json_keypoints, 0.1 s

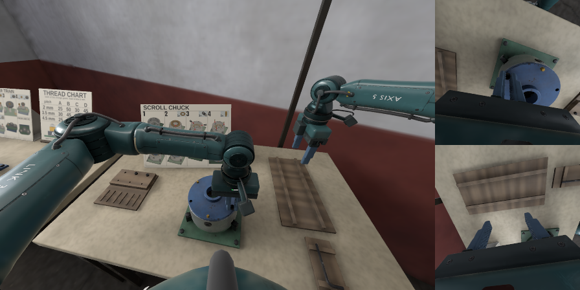R 508 -272 201, 0 0 -100, -100 4 0, 71. L 352 -36 127, 0 0 -100, 7 100 0, 11. Base. Camera 116 2 522, 80 2 -60, 2 -100 0
{"right": {"points": [507.7, -271.7, 321.5, 553.9, -273.6, 201.7, 462.6, -270.2, 201.2]}, "left": {"points": [351.9, -35.5, 247.2, 353.3, -20.6, 127.2, 351.2, -51.3, 127.3]}, "base": [0.0, 0.0, 0.000]}

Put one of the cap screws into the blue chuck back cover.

{"right": {"points": [507.8, -271.8, 320.6, 554.1, -273.8, 200.9, 462.9, -270.3, 200.3]}, "left": {"points": [352.8, -34.1, 247.7, 358.8, -26.3, 127.7, 347.8, -43.5, 127.7]}}
